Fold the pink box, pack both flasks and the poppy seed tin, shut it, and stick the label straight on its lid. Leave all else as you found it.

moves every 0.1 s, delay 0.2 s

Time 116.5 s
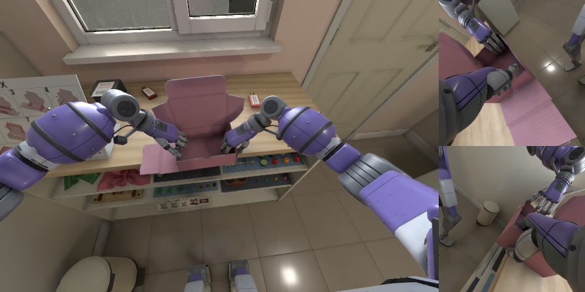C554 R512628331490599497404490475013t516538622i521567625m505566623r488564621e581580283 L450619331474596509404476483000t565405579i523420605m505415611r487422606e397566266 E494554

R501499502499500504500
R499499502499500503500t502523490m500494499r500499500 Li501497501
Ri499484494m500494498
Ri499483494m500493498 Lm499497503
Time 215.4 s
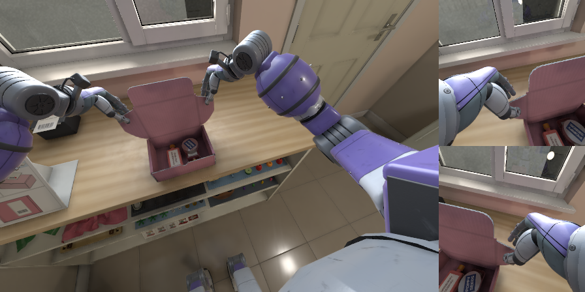C555 R486585361460591489474500596025t515524625i521565626m504562626r487565622e569573303 L426585338538591518543500410026t516476625i521435626m504435625r488434622e388561240 E482554

R500501500t500506500i500494500m500494500r500495500 Lt500495500i500506500m500505500r500505500
R500501500t500506500i500494500m500494500r500495500 L500501500t500495500i500506500m500505500r500505500
R499501500t500506499i500493499m500495499r500495500 L500502500t500495500i500506500m500505500r500505500
R499501499t500506499i500494499r500495500 Lt500495500i500506500m500505500r500505500
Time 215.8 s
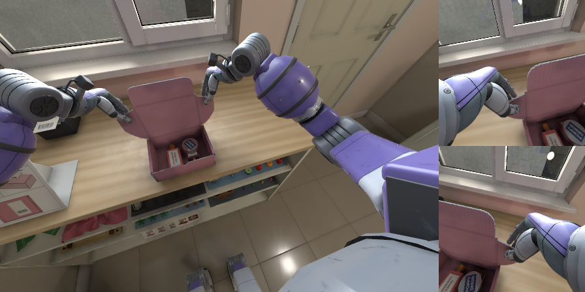C555 R486586361460591489474500596010t515531625i521557626m504555626r487559622e569573303 L426586338538591518543500410014t515470625i521442626m504441625r488440622e388561240 E482554

R499502499t500503499i500498499r500493500 L501501500t500495500i500506500m500505500r500505500
Rt501507498i500497499m501497499r500492500 L501501500t500495500m500505500r500505500
R500502499499504500500t501513496i499494498m501496498 L501501499499496500500t500494500
R501501497498512500500t502516494i499493497m501495497r501496498 L502501497498488499500t500495498i500504498m500501499r500501499
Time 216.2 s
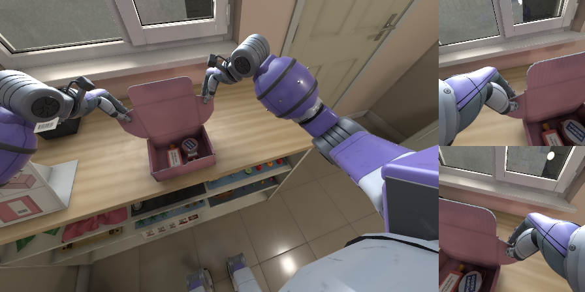C555 R486586360460591489474500596001t515535624i521552625m504551625r487552622e569573303 L426586338538591518543500410002t515464625i521448626m504447626r488446622e388561240 E482554

R501501495498518500500t502516494r501496498 L503502495498482498500t501489496i500508497m500502498r500502499
R501501494498520501500t502517494i500493497m500495498 L504502495499481498500t502483493i499511496m500504497r500503499
R501501493498519501500r501497498 L504501494499481498500
R501502492498519502500r501496498e493506497 L505501493500481498500t502483494i498511496m501505498r501504498
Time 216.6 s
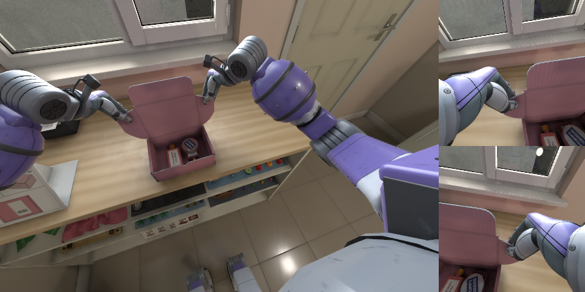C555 R486587359458591493489502599000t515536624i520550624m505550625r487550622e568575302 L427586337536591522557498418000t515463625i521449625m504448625r487447622e390563241 E482554

R500502491499520503500i499495498 L505502493501480498500i499510496
R500502491499520503500 L506502492501480497500
R500503490499519503500 L507503492501481496500t503482493i500509496r501503499
R499504488499519505500 L509504491503481496500
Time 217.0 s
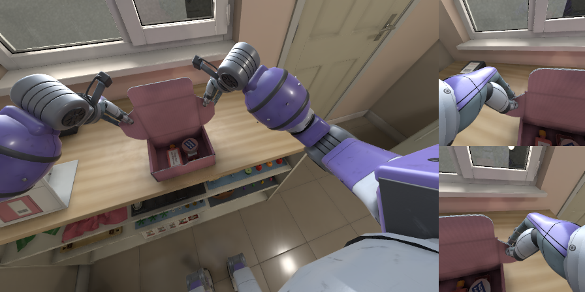C555 R487587356455589506521504598000t515536624i521549624m504550625r487551622e564579300 L428587335530589534580496440000t515463624i521451625m505449625r487447622e394568244 E482554

R499505487500519507500 L510504490504481496500
R498505486500519507500 L512505490505482495500e512512505
R497506486500518507500 L512505491505483494500
R496507486501518508500 L512506492506483494500
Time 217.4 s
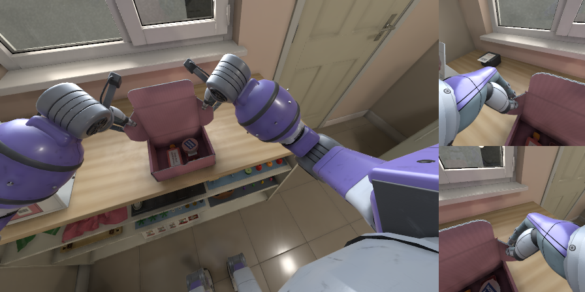C555 R487587352451585519546507589000t515536624i521549624m504550625r487550622e559585297 L431587331524586546593493464000t515462624i522450625m505449625r488448621e398573246 E482554

R495507486502518510500r500499499 L514507492507483494500i498512495r500501500
R493508486501517511500e487514486 L516508493508484493500
R494511484504512510500 L517511491510488495500
R497515483509506509500i500492497m500497499 L516515488512494498500
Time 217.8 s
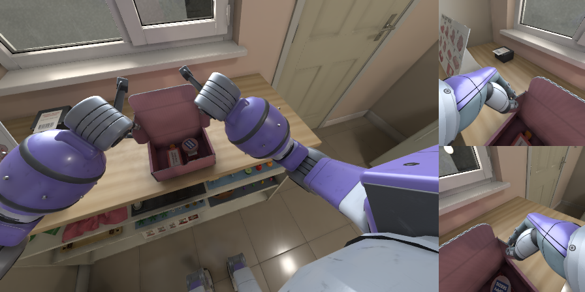C555 R486589346447578534566513574000t515536624i521550625m504549625r487548621e553591291 L435588328517578560599488488000t516462624i521448626m505449625r488450621e405579247 E482554

R500518481513502508500 L514518484514499502500
R503520481515499506500 L512520483515502505500t499483494m500503499r500501500
R503521484516498505500e531507473 L510522485515503507500e501515467
R502523487517498504500 L509524487515503507500e506517465
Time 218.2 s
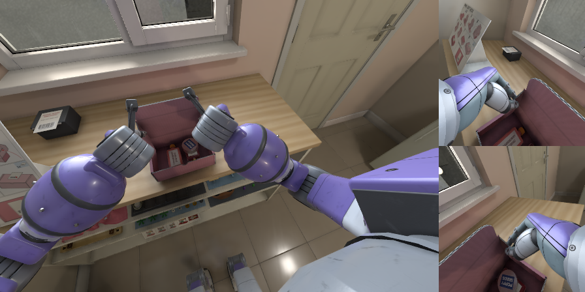C554 R487593339442564550572511569000t516537624i522551625m504550625r487548620e562597280 L439593322511564576599489495000t517462624i521447626m505449625r488450621e406586238 E482554

R502525487518498504500 L508526488515503508500e509517463
R502524488517498504500t500516494 L507526489515503508500e508513467
R500519490513497503500 L506521492511503506500
L505513496505502503500
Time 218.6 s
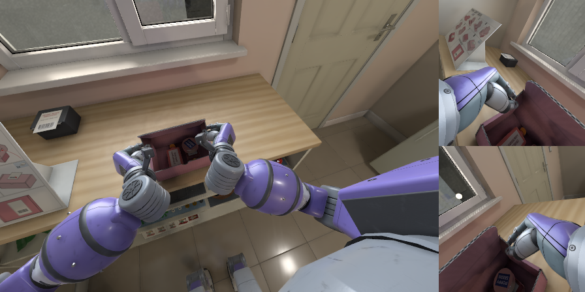C555 R489601333438546564571497571000t516537624i522552625m504550625r487548620e573598269 L441600316505546589600503493000t516463624i521447626m505449625r488451621e409592223 E482554

R497504499
hold
hold
R497502499t500508498i499495498m500498499
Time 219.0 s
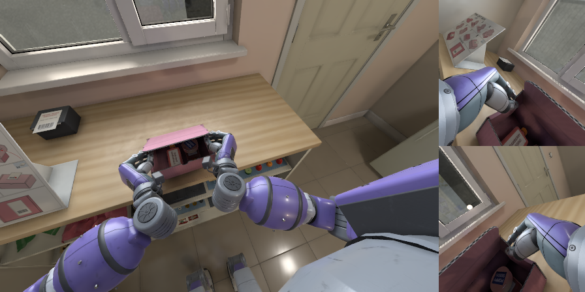C555 R490604331436538567570492571000t516537624i522552625m504550625r487548620e575598267 L442603314504538593599508493000t516463625i521447626m505449625r488451621e409593220 E482554

R497501499t500499500i500499500m500499500
R498501499i500501500m500501500r500501500
Rt500499500i500501500m500502500r500502500
R499500500t500499500i500502500m500503500r500503500
R500500500t500497500i500502500m500503500r500504500
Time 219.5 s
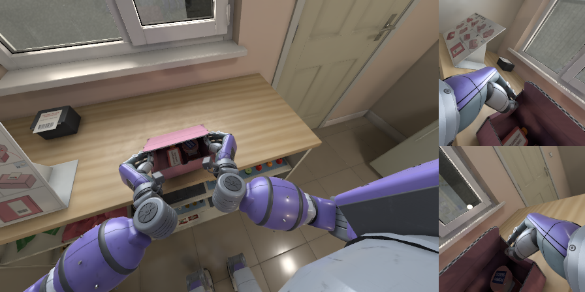C555 R490604331436539566569493572003t516535624i522554626m504551626r487548620e575598267 L442603314504538593599508493000t516463625i521447626m505449625r488451621e410593220 E482554

Rt499492500i500510499m500512500r500511500
R502499499t499487500i500515499m500516500r500516501
R510492492t499484500i499522499m500518500r500519501
R520485485501500499500i499514500m500514500
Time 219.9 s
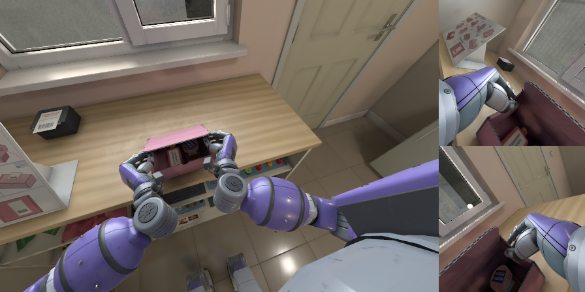C555 R490604331435539566569493572015t516530624i522560625m504559626r487557620e576597267 L442603314504538593599508493000t516463625i521447626m505449625r488451621e410593220 E482554

R526484488505499493500t500495500i499506501r500511501
R526486495509498487500
R516489498514497481500i500499500e518486506 L502504502
R505490498517496476500r500501500e508491509
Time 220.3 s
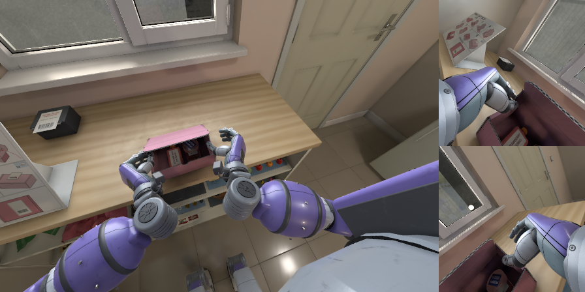C555 R499598326438540567567484572045t515517624i521577626m503576626r487575622e586593265 L442603314504538593599508493000t516463625i521447626m505449625r488451621e410593220 E482554

R500491499518496474500e504494508
R499492498518496475500e504495507
R499491498518496475500e505493507
R499491498518496475500e507492507
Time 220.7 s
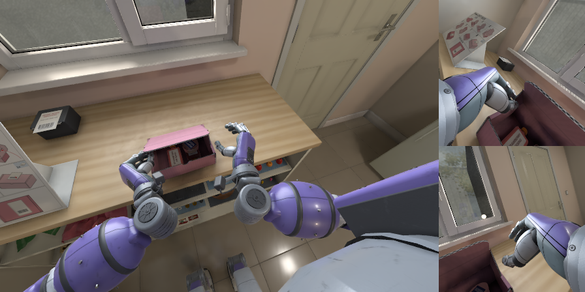C555 R502594325449543574550445567044t515517625i521576625m503577626r487577622e589589268 L442603314504538593599508492000t516463625i521448626m505449625r488451621e410593220 E482554

R500491498519496474500e509489507
R500493498518496475500e510489507 Lm499502499r500501500
R499492498518496475500e510488508
R494492497517495475500
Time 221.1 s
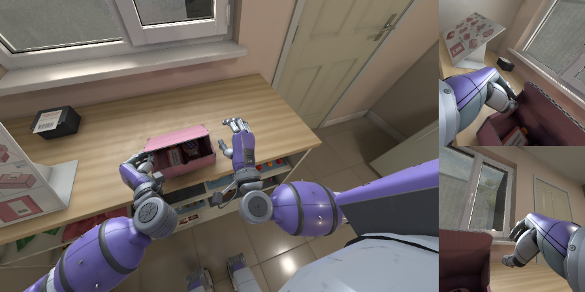C555 R502589324459538583520415549044t515517625i521576625m503577626r487577622e592585271 L442603314504538593599508492000t516463625i521448626m505449625r488451621e410593220 E482554

R481495492512492483500
R468498488506489492500
R461499486502488498500
R459500486500488500500
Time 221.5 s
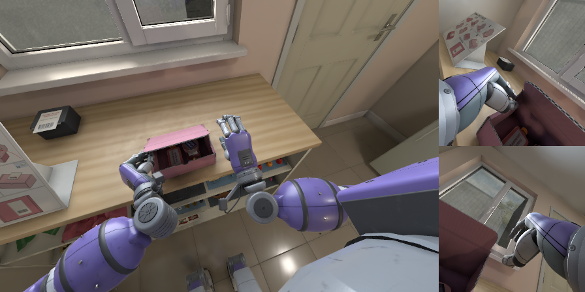C555 R496586321462531587489405529044t515517625i521576625m503577626r487577622e592584274 L442603314504538593599508493000t516463625i521448626m504449625r488452621e410593220 E482554

R459501486500488500500e477511508
R462500486500489500500e478509509
R477500492500493500500
R492500497
